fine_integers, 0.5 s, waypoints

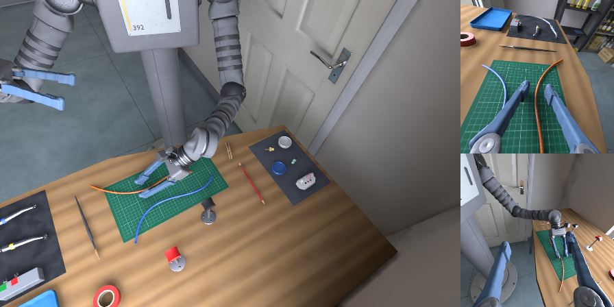R 380 -250 1134, 12 92 -38, 96 0 29, 124. L 569 -124 876, 15 -83 -54, -98 -18 0, 35. Camera 956 8 1620, -51 20 -84, 25 96 7
38048,-25045,113350,-14064,-17052,-12477,12400,56933,-12393,87592,17824,-14849,9694,3486

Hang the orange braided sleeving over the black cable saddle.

38049,-25045,113350,-14064,-17053,-12477,12400,56946,-12376,86836,17825,-14848,9686,3486
